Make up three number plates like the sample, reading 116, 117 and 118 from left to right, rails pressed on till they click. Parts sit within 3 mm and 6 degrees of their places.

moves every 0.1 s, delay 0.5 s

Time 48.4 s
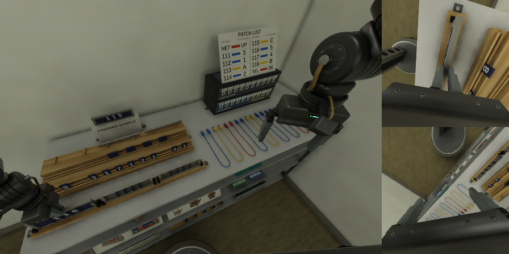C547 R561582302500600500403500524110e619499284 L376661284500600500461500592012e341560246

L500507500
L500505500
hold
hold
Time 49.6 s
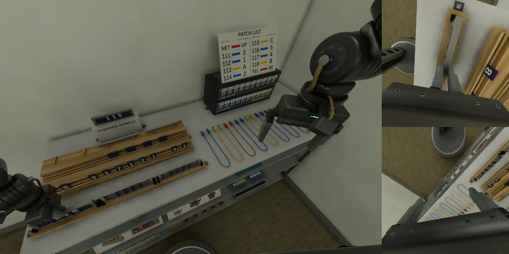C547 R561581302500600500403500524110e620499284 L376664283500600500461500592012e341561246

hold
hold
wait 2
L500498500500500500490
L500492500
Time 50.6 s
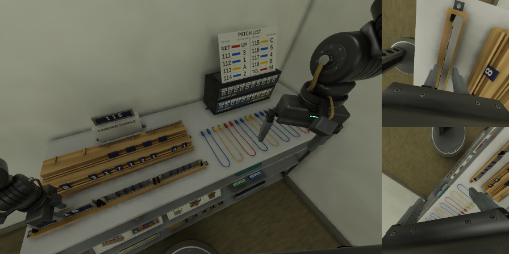C547 R561582302500600500403500524110e619499284 L376664284500600500461500592032e341561247

L517491540e512492544
L519498547e517494550
L519500548e520496549
L519500548
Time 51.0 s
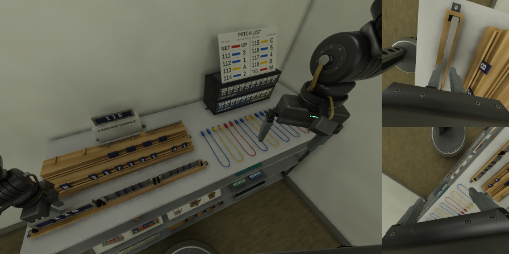C547 R561581302500600500403500524110e620499284 L378655287500600500461500592022e341559248

L519499547
L519500546
L520500547
L519500547
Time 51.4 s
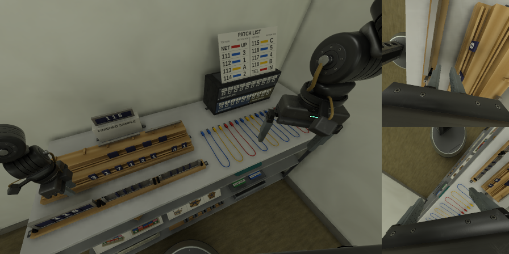C547 R561582302500600500403500524110e619499284 L385653305500600500461500592022e348556267

L519500547e532498535
L517501542
L515502536
L510505524
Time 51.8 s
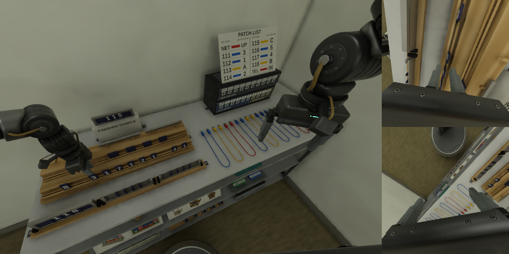C547 R561581302500600500403500524110e620499284 L394653326500600500461500592022e359556285

L505506513
L501505505
hold
L500501500
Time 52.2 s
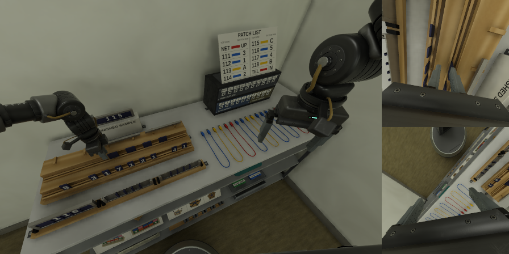C547 R561582302500600500403500524110e619499284 L401654344500600499461501592022e373557298

hold
L500500500
hold
hold
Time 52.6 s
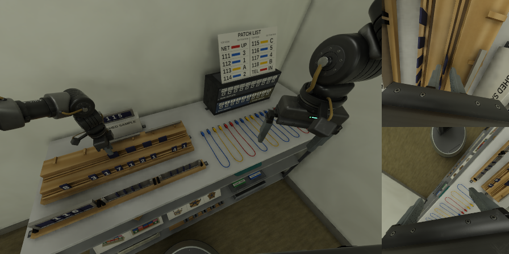C547 R561582302500600500403500524110e620499284 L403656348500600500461500592022e376559301

L500504499
L500508499
L500509500
L500508500
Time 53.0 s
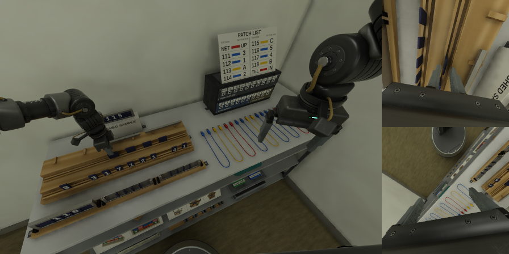C547 R561582302500600500403500524110e619499284 L403656348500600500461500592022e376559301

L500505500
hold
hold
L500500500500500500478
